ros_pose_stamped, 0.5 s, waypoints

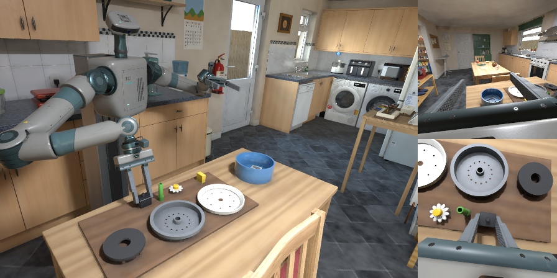R 484 -463 40, 33 -17 -93, -47 -88 0, 43. L 586 172 349, 78 -62 -7, -61 -78 13, 128. Base. Camera 940 -1083 583, -31 87 -38, 93 36 6
right_pose: {position: {x: 0.4840, y: -0.4633, z: 0.0399}, orientation: {x: 0.952, y: -0.238, z: 0.184, w: 0.045}}
right_gripper: {position: 0.0432}
left_pose: {position: {x: 0.5862, y: 0.1722, z: 0.3492}, orientation: {x: 0.705, y: -0.197, z: 0.627, w: 0.268}}
left_gripper: {position: 0.1280}
base: {forward: 0.0000, left: 0.0000, turn_left: 0.000}

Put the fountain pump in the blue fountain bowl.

right_pose: {position: {x: 0.4880, y: -0.4577, z: 0.0968}, orientation: {x: 0.955, y: -0.227, z: 0.184, w: 0.043}}
right_gripper: {position: 0.0332}
base: {forward: 0.0001, left: 0.0001, turn_left: 0.000}
